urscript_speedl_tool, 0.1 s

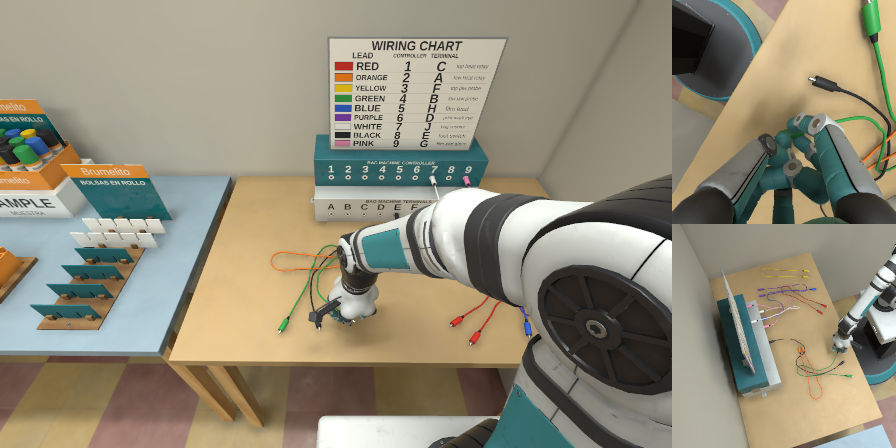R 33 667 358, -5 100 3, 29 -1 96, 20, tips 0 24 107, 17 -4 147, 9 20 148, 4 -7 126, 22 9 80. Base. Head 0 45. Camera 1557, 0 71 71, 100 0 0

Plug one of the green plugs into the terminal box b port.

speedl(in_tool([-0.059, 0.118, -0.002, 0.08, 0.00, -1.14]), a=5)
rq_move(216)
set_thumb([0.000, 0.000, 0.000])
set_index([0.000, 0.000, 0.000])
set_middle([0.000, 0.000, 0.000])
set_ring([0.000, 0.000, 0.000])
set_little([0.000, 0.000, 0.000])
set_base([0.000, 0.000, 0.00])
set_head([0.00, 0.00])
